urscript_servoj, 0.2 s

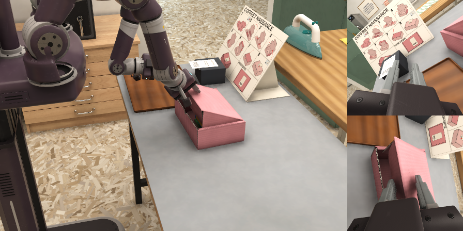R joints -12 31 63 73 -42 -35 -45, 501 -6 931, 51 50 -70, 80 3 60, 42. L joints 14 71 37 95 -16 -104 -53, 491 237 928, 99 -3 -14, -12 -68 -72, 26. Torso joints 829. Base. Camera 147 -1266 1632, 19 83 -52, 97 -23 -2
servoj([-0.2124, 0.5342, 1.1078, 1.2659, -0.7355, -0.6121, -0.7827]) # right
rq_move(141) # right
servoj([0.2507, 1.2343, 0.6477, 1.6641, -0.2852, -1.8187, -0.9309]) # left
rq_move(184) # left
set_torso([0.829])
set_base([0.000, 0.000, 0.0000])

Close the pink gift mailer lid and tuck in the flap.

servoj([-0.2200, 0.5355, 1.2130, 1.2152, -0.5968, -0.7190, -0.9534]) # right
rq_move(145) # right
servoj([0.3796, 1.1357, 0.7372, 1.5337, -0.4189, -1.6483, -1.1665]) # left
set_torso([0.825])
set_base([0.000, 0.000, -0.0001])
